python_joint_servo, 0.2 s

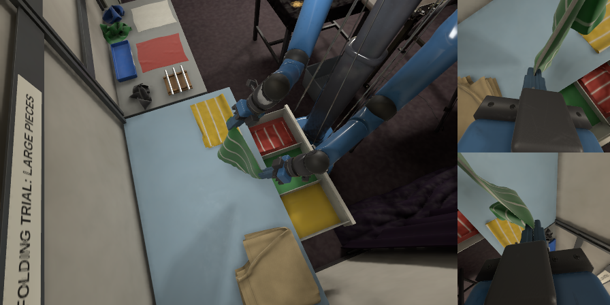R joints -16 25 99 -31 -101 -56, 632 -173 1157, 45 -40 -80, 72 -37 59, 6. L joints -10 22 74 31 -65 -69, 656 8 1012, 41 -55 -73, -90 -35 -24, 4. Torso joints 835. Base. Camera 923 110 1826, -28 -30 -91, -67 74 -4
right.servo_j([-0.282, 0.439, 1.735, -0.540, -1.759, -0.983])
right.gripper.move(0.006)
left.servo_j([-0.173, 0.389, 1.290, 0.548, -1.141, -1.210])
left.gripper.move(0.004)
torso.move(0.835)
base.move(0.000, 0.000, 0.000)

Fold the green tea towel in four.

right.servo_j([-0.234, 0.422, 1.743, -0.490, -1.732, -1.005])
right.gripper.move(0.000)
left.servo_j([-0.191, 0.472, 1.222, 0.492, -1.171, -1.304])
left.gripper.move(0.006)
